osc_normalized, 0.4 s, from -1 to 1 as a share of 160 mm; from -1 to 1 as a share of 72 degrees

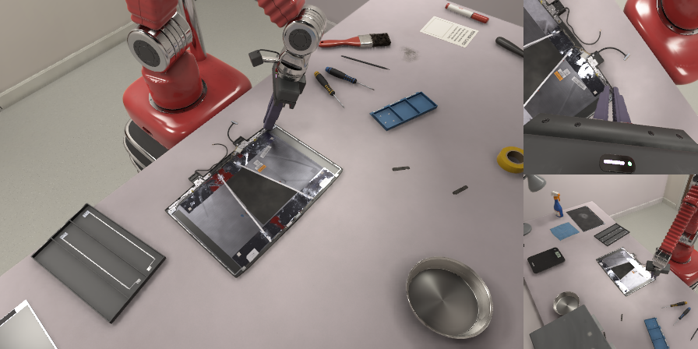R 337 57 25, -23 -21 -95, -69 73 0, 8. Camera 797 -412 720, -43 39 -82, 74 67 -6

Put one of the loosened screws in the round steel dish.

[0.001, -0.002, -0.028, 0.000, 0.000, 0.000, 0.86]
